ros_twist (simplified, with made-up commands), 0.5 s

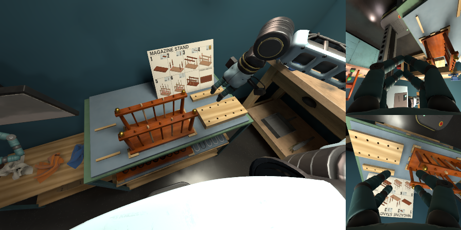R 397 -298 1113, 24 9 -97, -33 94 1, 50, tips 19 -33 131, 19 33 131, -19 33 131, -19 -33 131. L 346 382 1104, -30 -53 -79, 87 -50 0, 0, tips 19 8 130, 19 -5 130, -19 -7 130, -19 6 130. Base. Head -16 57. Camera 120 -20 1473, 53 -15 -84, -28 -96 0

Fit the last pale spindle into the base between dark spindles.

right_twist: {linear: {x: -0.001, y: -0.014, z: -0.025}, angular: {x: 0.00, y: 0.00, z: 0.00}}
right_gripper: {position: 0.050}
right_thumb: {thumb_x: 0.000, thumb_y: 0.000, thumb_z: 0.000}
right_index: {index_x: 0.000, index_y: 0.000, index_z: 0.000}
right_middle: {middle_x: 0.000, middle_y: 0.000, middle_z: 0.000}
right_ring: {ring_x: 0.000, ring_y: 0.000, ring_z: 0.000}
left_twist: {linear: {x: 0.001, y: 0.000, z: 0.000}, angular: {x: 0.00, y: 0.00, z: 0.00}}
left_gripper: {position: 0.000}
left_thumb: {thumb_x: 0.000, thumb_y: 0.000, thumb_z: 0.000}
left_index: {index_x: 0.000, index_y: 0.000, index_z: 0.000}
left_middle: {middle_x: 0.000, middle_y: 0.000, middle_z: 0.000}
left_ring: {ring_x: 0.000, ring_y: 0.000, ring_z: 0.000}
cmd_vel: {linear: {x: 0.000, y: 0.000}, angular: {z: 0.000}}
head: {pan: 0.00, tilt: 0.00}
